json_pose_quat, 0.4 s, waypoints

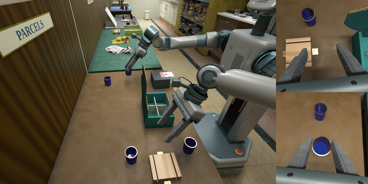R 779 -85 901, 58 1 -82, 2 -100 1, 47. L 642 437 892, 46 5 -89, 11 -99 0, 72. Base. Camera 764 779 1338, -5 -80 -60, -100 6 0
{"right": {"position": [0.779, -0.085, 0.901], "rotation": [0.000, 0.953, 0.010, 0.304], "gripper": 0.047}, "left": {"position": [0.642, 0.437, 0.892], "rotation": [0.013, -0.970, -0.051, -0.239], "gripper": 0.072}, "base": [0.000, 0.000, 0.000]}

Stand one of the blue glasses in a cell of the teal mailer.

{"right": {"position": [0.700, -0.003, 0.922], "rotation": [0.000, 0.954, 0.007, 0.299], "gripper": 0.041}, "left": {"position": [0.731, 0.489, 0.889], "rotation": [0.024, -0.963, -0.085, -0.254]}}
